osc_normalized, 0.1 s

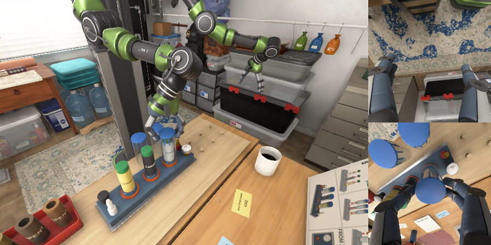R 620 -63 1020, 1 0 -100, 24 97 0, 51, tips 0 -34 145, 12 35 147, -12 35 147. L 442 593 970, 0 0 -100, -100 0 0, 126, tips 0 75 145, 12 -74 147, -12 -74 147. Base. Camera 1014 -248 1383, -68 44 -59, 55 84 -1

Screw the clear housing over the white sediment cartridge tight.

[0.000, 0.000, 0.000, -0.001, 0.001, 0.213, 0.09, 0.000, -0.014, 0.000, 0.000, 0.010, 0.000, 0.000, 0.011, 0.000, 0.000, 0.000, 0.000, 0.000, 0.000, 0.000, -1.00, 0.000, 0.000, 0.000, 0.000, 0.000, 0.000, 0.000, 0.000, 0.000, 0.000, 0.000, 0.000]
